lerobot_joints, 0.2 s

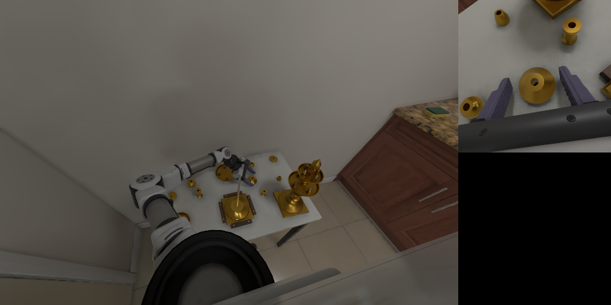R joints -35 71 109 90 63 54 80, 655 -253 26, -33 -63 -70, -89 46 -1, 70. Torso joints 671. Base. Head -14 48. Camera 246 -20 741, 65 -16 -74, -25 -97 0
{"j1.pos": -35.5, "j2.pos": 70.9, "j3.pos": 108.6, "j4.pos": 90.0, "j5.pos": 62.7, "j6.pos": 54.1, "j7.pos": 79.7, "grip.pos": 64, "t1.pos": 671.0, "forward.pos": 0.0, "left.pos": 0.0, "turn_left.pos": 0.0, "pan.pos": -14.3, "tilt.pos": 48.0}

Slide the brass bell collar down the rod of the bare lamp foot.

{"j1.pos": -35.2, "j2.pos": 70.0, "j3.pos": 109.2, "j4.pos": 89.0, "j5.pos": 63.2, "j6.pos": 53.6, "j7.pos": 80.4, "grip.pos": 64, "t1.pos": 671.1, "forward.pos": 0.0, "left.pos": 0.1, "turn_left.pos": 0.0, "pan.pos": -14.3, "tilt.pos": 48.0}
